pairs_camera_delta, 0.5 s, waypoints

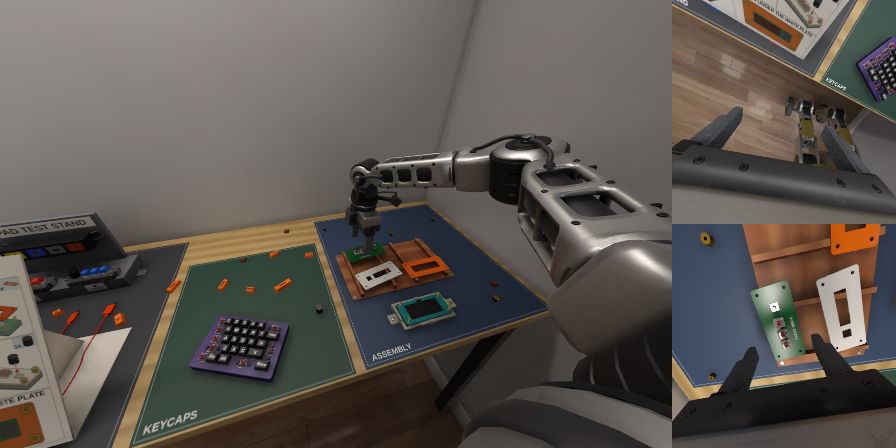R 71 51 650, 0 81 58, 32 55 -77, 74. L -398 189 119, 0 81 58, 88 -28 39, 110. Base. Head -29 36. Camera 1304, 0 -81 -58

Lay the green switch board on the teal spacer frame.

R: position x=+0 y=+22 z=+15 rotation rx=+0.0 ry=-1.6 rz=-1.8 grip=-8 | base forward=+0 left=+0 turn_left=+0.0 | head pan=+0.1 tilt=+0.0
